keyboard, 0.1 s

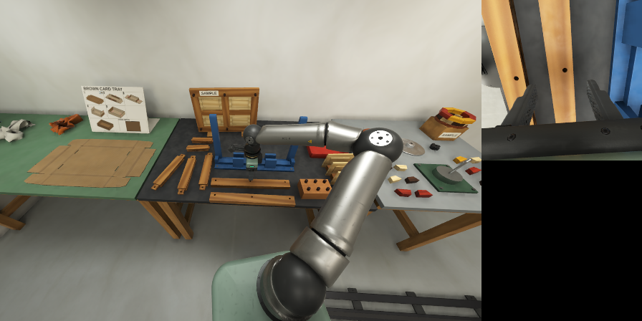R 48 599 486, 0 100 1, 3 -1 100, 63. Base. Head -9 47. Camera 705, 0 73 68, 100 0 0

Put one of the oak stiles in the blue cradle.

> d1 f15
